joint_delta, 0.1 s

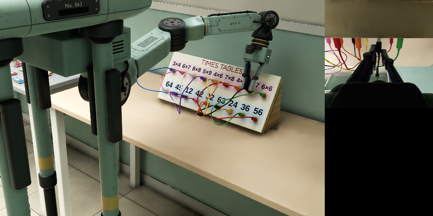R joints -13 103 94 52 -116 -110 -42, 793 -157 167, -33 0 -94, 1 -100 0, 13. Torso joints 621. Base. Camera -420 -721 636, 71 57 -40, 64 -77 3

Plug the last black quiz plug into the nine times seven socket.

R509497503481507499510487 B500500500
